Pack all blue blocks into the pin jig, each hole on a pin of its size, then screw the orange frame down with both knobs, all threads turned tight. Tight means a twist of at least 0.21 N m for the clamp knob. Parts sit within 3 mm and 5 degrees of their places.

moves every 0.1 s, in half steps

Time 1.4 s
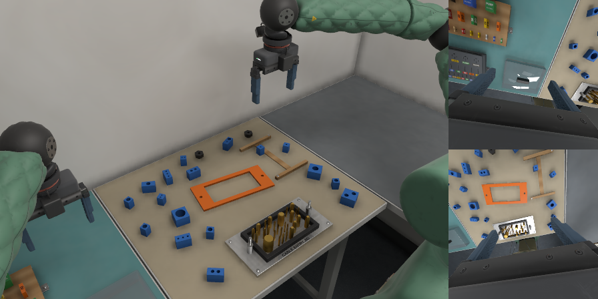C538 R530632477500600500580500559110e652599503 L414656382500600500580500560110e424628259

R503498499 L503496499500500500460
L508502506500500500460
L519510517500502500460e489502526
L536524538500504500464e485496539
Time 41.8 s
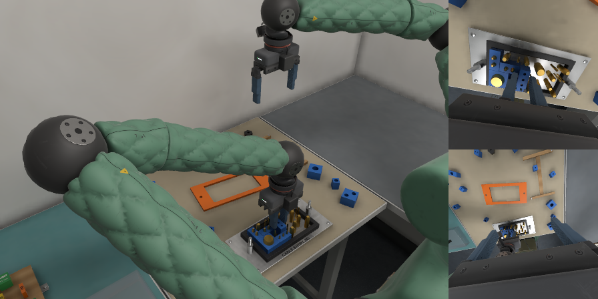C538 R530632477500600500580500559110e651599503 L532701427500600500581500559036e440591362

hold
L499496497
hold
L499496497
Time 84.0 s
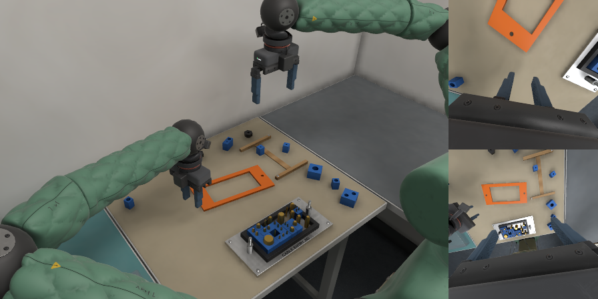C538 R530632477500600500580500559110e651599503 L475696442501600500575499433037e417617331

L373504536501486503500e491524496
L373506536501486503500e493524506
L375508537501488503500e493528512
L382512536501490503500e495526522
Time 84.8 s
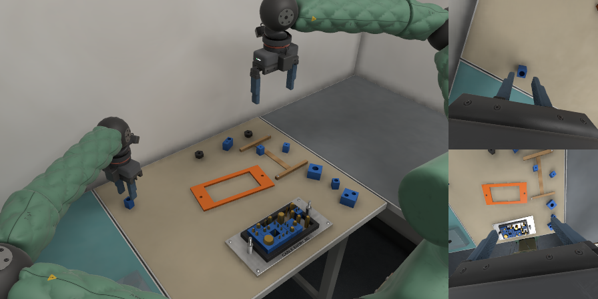C538 R530632477500600500580500559110e651599503 L426702456501600500584499445037e415625331

L501498503499500502500
L504496502
hold
hold
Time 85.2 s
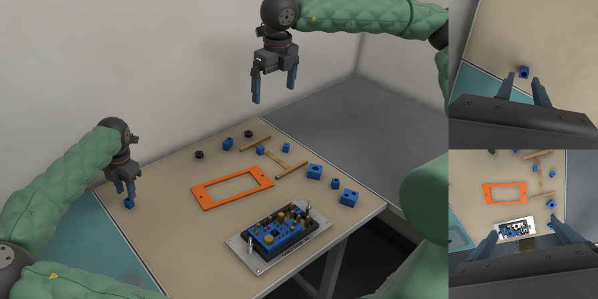C538 R530632477500600500580500559110e651599503 L425703457500600500584500445037e415626332

hold
L504496500
L506494501
hold
hold
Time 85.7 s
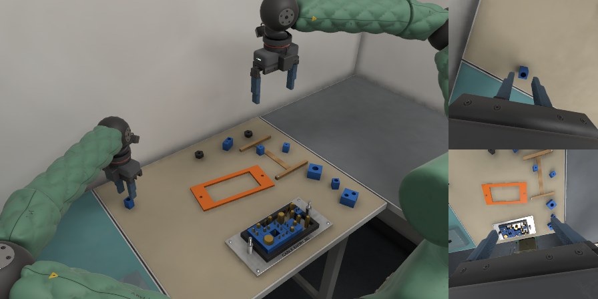C538 R530632477500600500580500559110e651599503 L426702457500600500584500445037e415625332

hold
L503514499
L503530499
L503530499
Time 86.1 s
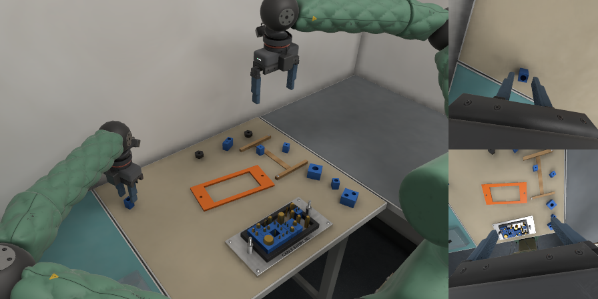C538 R530632477500600500580500559110e651599503 L426706457500600500584500445037e414627332

L503520499
hold
L503498499
hold
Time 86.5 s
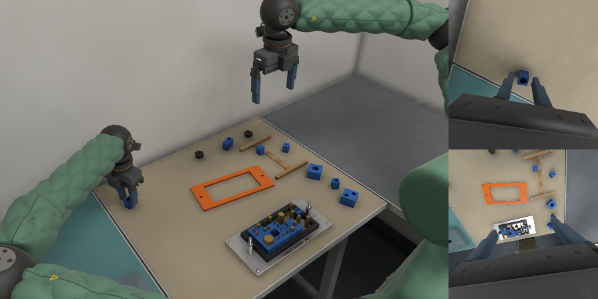C538 R530632476500600500580500559110e651599503 L426709457500600500584500445037e414629333

hold
L500498500500500500463
hold
L503496499
hold
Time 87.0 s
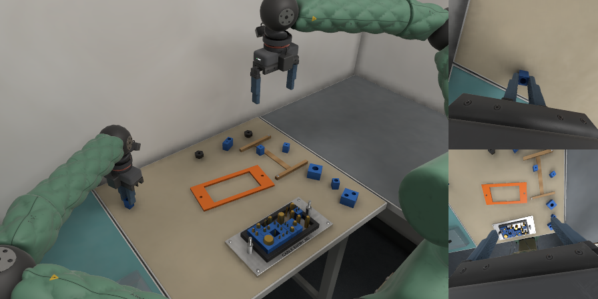C538 R530632477500600500580500559110e651599503 L426709457500600500584500445020e414629333

hold
hold
L503494499
L507484499
L516470498e504488511
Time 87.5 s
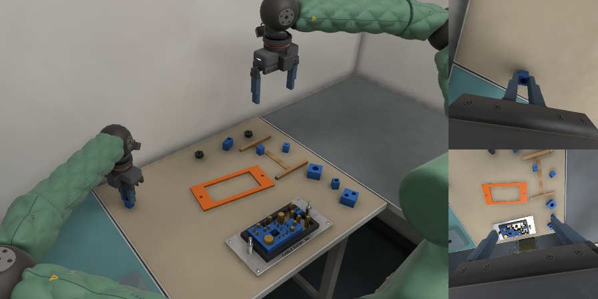C538 R530632477500600500580500559110e651599503 L426709457500600500584500445020e414628332

L541456496e508478512
L571446492500504500500e510476513
L598452491500508500500e510478517
L615458492500510500500e511476525
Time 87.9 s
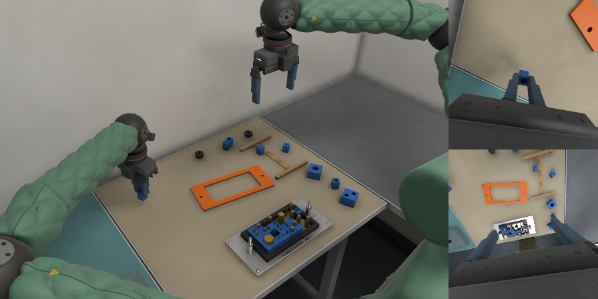C538 R530632476500600500580500559110e652599503 L440698455500600500582500443020e416622332

L623470488500510500500e512478532
L626476487500512500500e514480537
L627478488498512499500e516482544
L627482488499514497500e518482549
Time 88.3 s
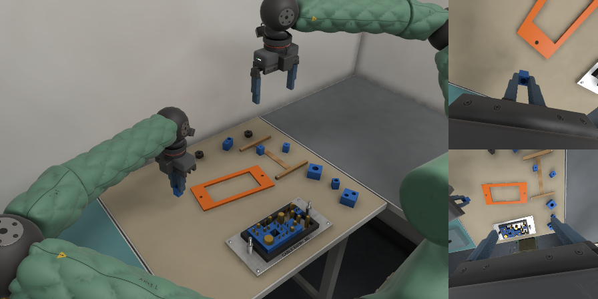C538 R530632477500600500580500559110e651599503 L464693453499600500577501437020e419616338

L623486488501514498500e519484552
L626488487500514500500e523482558
L626492487500512500500e527480564
L628494486501512498500e530482570
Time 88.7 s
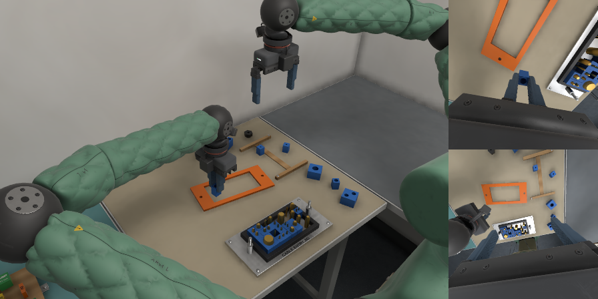C538 R530632477500600500580500559110e651599503 L491691451499600500571501429020e425610349

L626494487499512497500e533484574
L624498487498512499500e538484578
L626500487500512500500e544486583
L626502487501510498500e549486583
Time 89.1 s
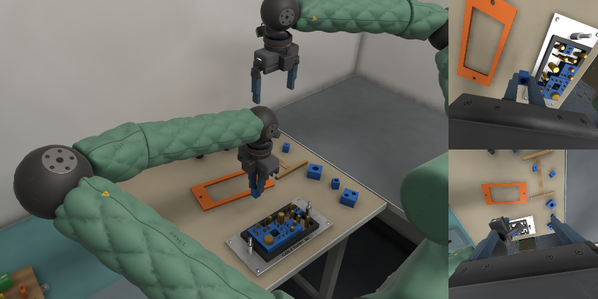C538 R530632477500600500580500559110e651599503 L522691448499600500563500422020e434604365

L612504488501508498500e547490577
L597508488501506498500e544496569
L567512492
L537510495
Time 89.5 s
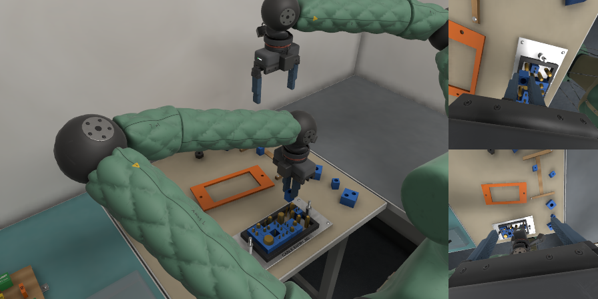C538 R531632477500600500580500559110e651599503 L543693446500600500560500420020e444600379

L515504496
L504500495500500500500
hold
L499498497
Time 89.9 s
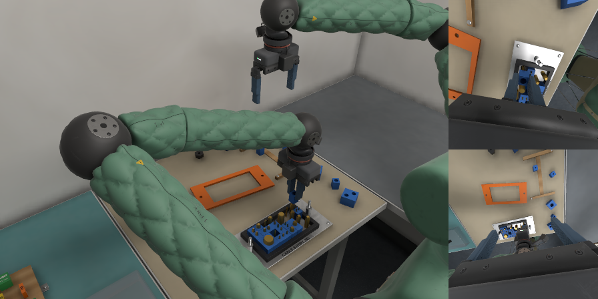C538 R530632477500600500580500559110e651599503 L545694446500600500560500420020e445601381

hold
hold
L497498497
L495498496
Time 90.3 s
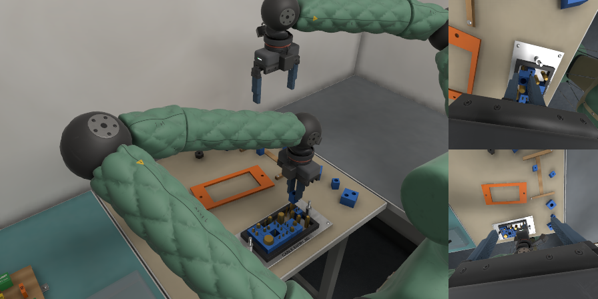C538 R530632477500600500580500559110e651599503 L545694446500600500559500420020e445601380

hold
hold
hold
L501504498
L500512496
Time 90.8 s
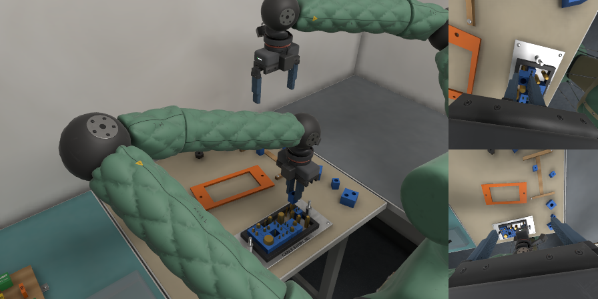C538 R530632477500600500580500559110e651599503 L545694446500600500559500420020e444601380

L500518496
L499520497
L501522498
L499522497e501512512
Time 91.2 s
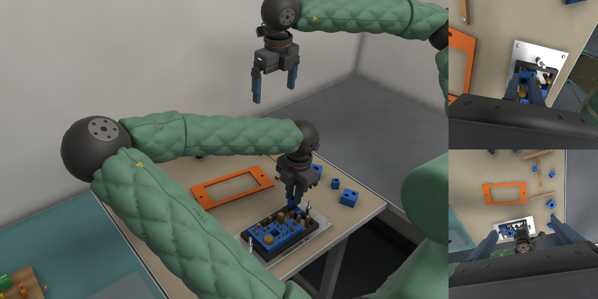C538 R530632477500600500580500559110e651599503 L545700445500600500559500420020e444604382

L499512497499500502500e502508510
Le499508506
hold
hold
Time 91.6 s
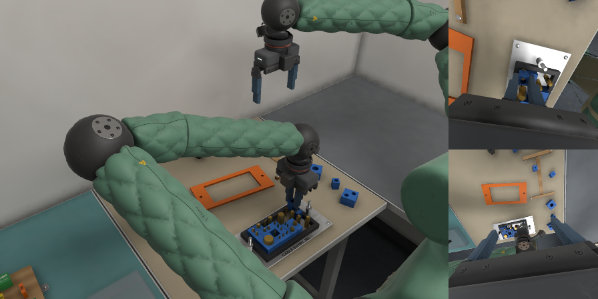C538 R530632477500600500580500559110e651599503 L545702445500600500559500420020e445604383

R499498497500500500460 L499496497500500500510
R499498497500500500460 L499496497500500500509
R499496497500500500460
R500496496500500500468
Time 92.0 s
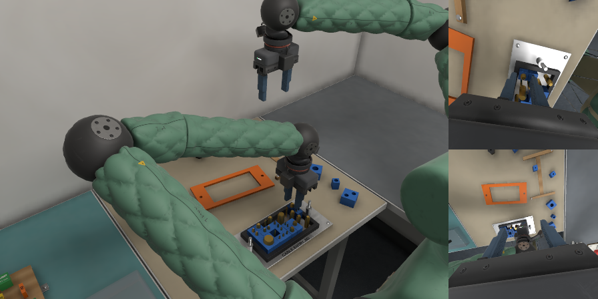C538 R530632477500600500580500559070e651599503 L545701445500600500559500420029e444604383

hold
hold
hold
hold
L497492497
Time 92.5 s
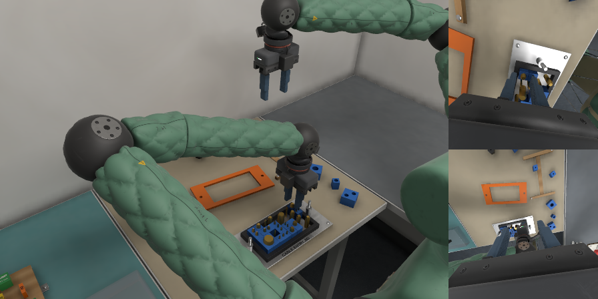C538 R530632477500600500580500559058e651599503 L545701445500600500559500420029e445604383

L488480497
L465468495
L434458491
L407454488e448506418
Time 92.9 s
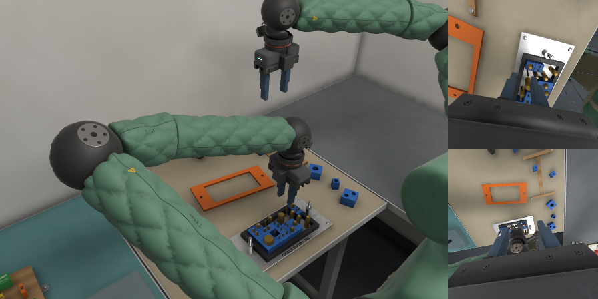C538 R531632477500600499580500559058e651599503 L539697445500600500559500420029e439603374

L390454487e445508406
R506504496 L383458488e446518404
R516516494500498500500 L379460488e449524403
R535536489498494499500 L379462488e455524408
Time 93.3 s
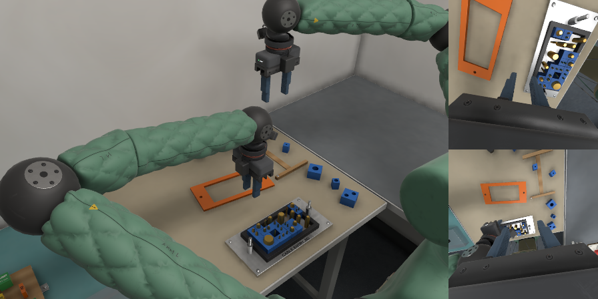C538 R531633476500600500580500560058e653600503 L515688443500600500559500420029e428605352

R558562482495490496500 L377464487e459526410
R578582475493486495500 L377468487e466528418
R589592471492484492500 L377472487e472528424
R591594472491482492500 L383478488e476528435
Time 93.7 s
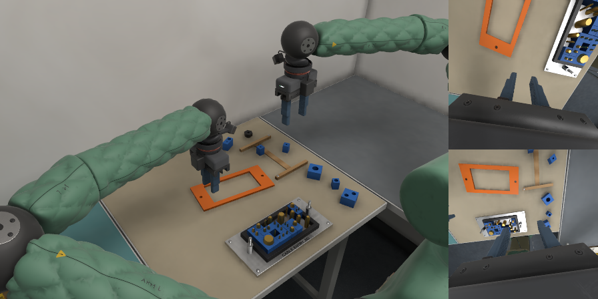C538 R547651472504600496574500567058e666610506 L484680440500600500559500420029e420610332

R593596471491480492500 L389484489e479530447
R593596471491480490500 L415494494e485526465
R595598472491480490500 L445504496e491518485
R590596474491480490500 L477506498e496510500
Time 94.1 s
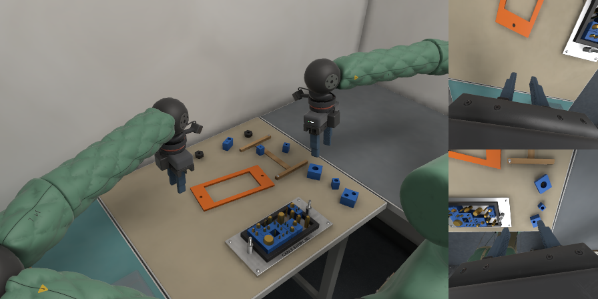C538 R567673465512599490563500578058e681624507 L465679438500600500559500420029e417615322

R590596474493482490500 L494502499
R587598475495484491500e557562494
R575590478494486493500e552554492
R558576482496490494500e537546495
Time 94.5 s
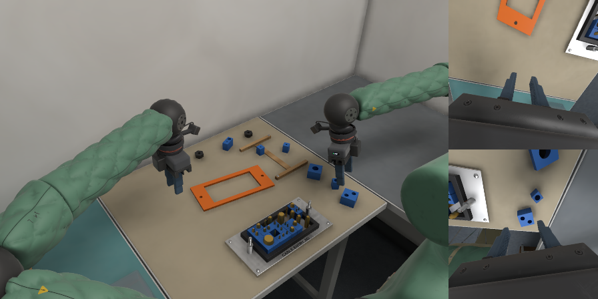C538 R586694460519597488552500585058e695637505 L464679439500600500559500420029e417615322

R533552488e516532498
R514526493
hold
hold
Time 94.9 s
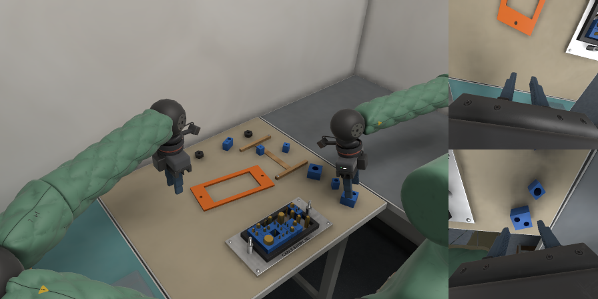C538 R591703459521597487551500586058e698641504 L464680439500600500559500420029e417615322

R498496499
hold
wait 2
R500496496
R500494496
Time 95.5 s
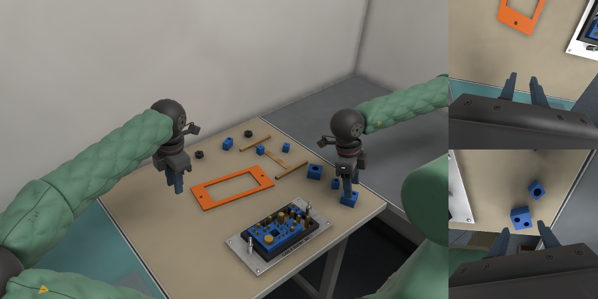C538 R590702459521597488551500586058e698641505 L464680439500600500559500420029e417615322

hold
hold
hold
R499516497
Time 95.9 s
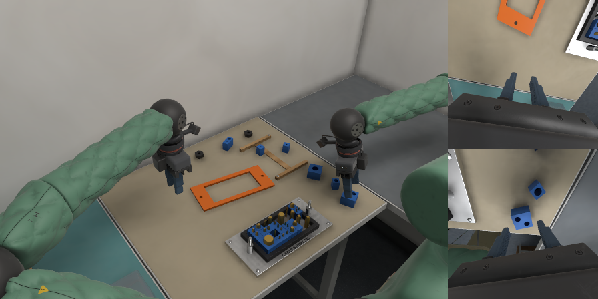C538 R590702459521597488551500586058e698641505 L464680439500600500559500420029e417615322

R499532497
R499530497
R499520497
R501510498
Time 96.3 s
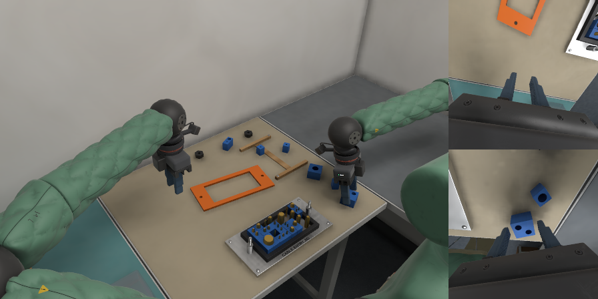C538 R590709459521597487551500586058e697644506 L464680439500600500559500420029e417615322

hold
hold
hold
R499496497500500500460
R499496497500500500460
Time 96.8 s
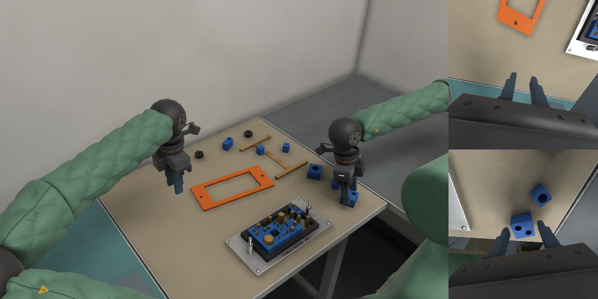C538 R590709459521597487551500586058e697644506 L464680439500600500559500420029e417615322

R501498498502500501460
R501498498502500501460
R501498498500500500490
R501498498500500500490
